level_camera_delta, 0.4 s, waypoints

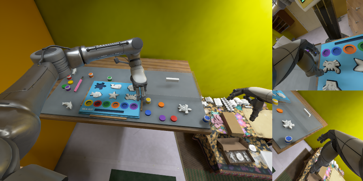R 479 465 349, 0 100 3, -23 -3 97, 104, tips 9 -9 133, 26 111 135, 6 112 135, -11 43 71. L 5 497 468, 0 100 -2, -37 1 93, 62, tips 12 -11 134, 26 -89 136, 7 -89 136, -11 -44 69. Base. Head 15 46. Camera 574, 0 71 70, 100 0 0

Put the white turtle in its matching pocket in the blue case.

R499499500501499500500t500499500i499501500m500501500r500500500 L552496487500437498514t499505500i500492500m500492500r500500502 B500500500
